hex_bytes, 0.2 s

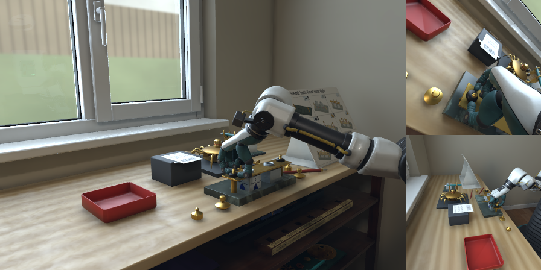R 78 257 802, -1 100 0, -68 -1 73, 14, tips 17 26 106, 17 66 107, 6 44 74, -10 40 66, -22 39 60. Base. Camera 317, 0 18 98, 100 2 0

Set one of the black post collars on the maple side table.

800800800800800800E4A80C80D7FA800800800800800800800800800800800800800800800
